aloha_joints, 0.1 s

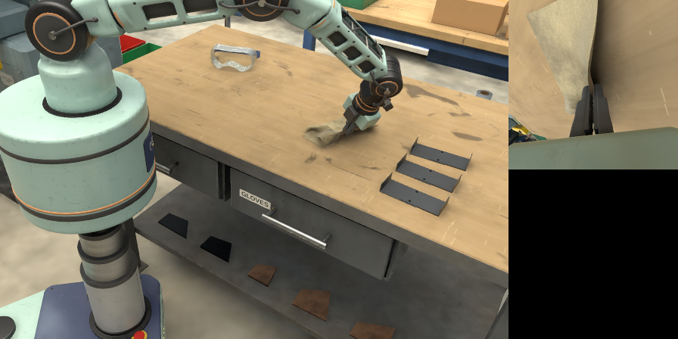R joints 15 72 17 63 5 59 -34, 683 17 186, -17 38 -91, 37 -83 -41, 2. Torso joints 239. Camera 233 -1007 875, 15 79 -60, 98 -18 2
[0.254, 1.254, 0.302, 1.096, 0.087, 1.033, -0.597, 0.03, 0.239]

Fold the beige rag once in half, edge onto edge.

[0.261, 1.240, 0.313, 1.111, 0.096, 1.045, -0.598, 0.02, 0.239]
